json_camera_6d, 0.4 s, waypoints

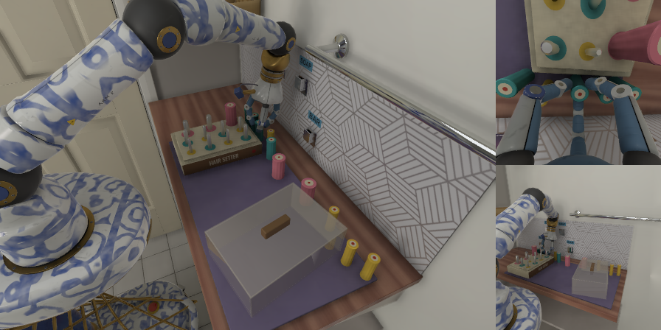R 35 -122 836, -17 72 67, 4 -67 74, 24, tips 0 -19 147, 18 10 147, -18 10 146. Base. Camera 523, -3 -75 -66
{"arm": {"position": [0.035, -0.122, 0.836], "rotation": [-0.984, -0.156, -0.083, 0.044, -0.674, 0.738], "gripper": 0.024, "thumb": [0.000, -0.019, 0.147], "index": [0.018, 0.010, 0.147], "middle": [-0.018, 0.010, 0.146]}, "base": [0.000, 0.000, 0.000]}

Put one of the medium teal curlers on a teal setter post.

{"arm": {"position": [0.031, -0.157, 0.804], "rotation": [-0.984, -0.155, -0.083, 0.044, -0.674, 0.737], "gripper": 0.006, "thumb": [0.000, -0.009, 0.142], "index": [0.006, 0.003, 0.140], "middle": [-0.007, 0.004, 0.140]}, "base": [0.000, 0.000, 0.000]}
